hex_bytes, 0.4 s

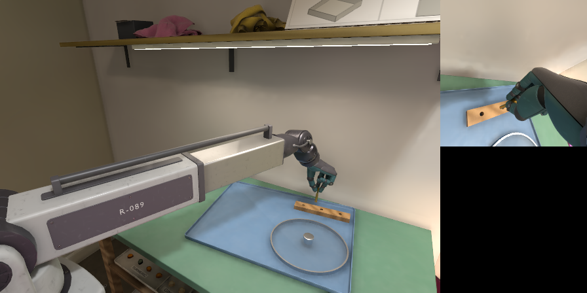R 331 483 780, 1 100 0, 95 -1 31, 0, tips 16 39 122, 23 52 120, 6 53 123, -8 29 68, -17 31 60. Base. Camera 586, -1 38 93, 100 3 0

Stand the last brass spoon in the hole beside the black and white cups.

BD84576A580E8097C5FFF7F480A7FF8008008008008008008037FE7F4800800800800800800
